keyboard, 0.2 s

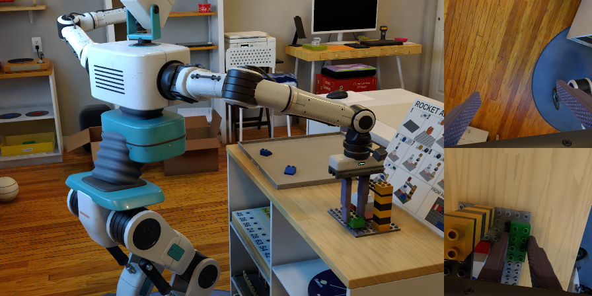R 323 602 1230, 0 100 1, -96 0 -27, 31. L -350 402 2231, 0 100 0, 67 0 -74, 128. Base. Camera 640, -1 32 95, 100 3 0

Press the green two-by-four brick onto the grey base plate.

R> x31
